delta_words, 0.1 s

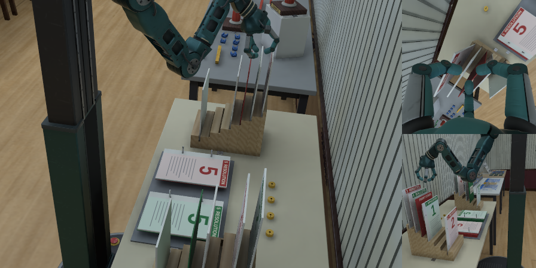R 246 740 1562, 26 97 -2, -95 26 14, 30, tips 0 -23 137, 20 12 136, -21 12 136. Base. Camera 1900, 3 57 82, 100 -6 0

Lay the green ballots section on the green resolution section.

R right 14 up 10 away 54 tipnear 2 tipright 8 open 1t500500500i500500500m500500500 B500500500
